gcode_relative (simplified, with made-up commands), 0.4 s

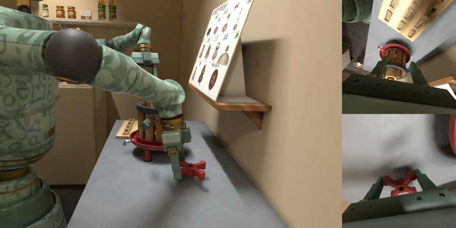R 585 -213 42, 20 -4 -98, 25 97 1, 82. L 489 162 239, 12 -38 -92, 96 30 0, 60. Base. Camera 485 -851 362, 10 96 -24, 99 -10 4

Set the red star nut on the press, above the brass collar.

T1 G91 G1 X-17.4 Y27.0 Z79.1 A0.0 B0.3 C-3.4 S72.3
T2 G91 G1 X-9.2 Y34.4 Z-4.9 A3.2 B0.8 C0.1 S59.6
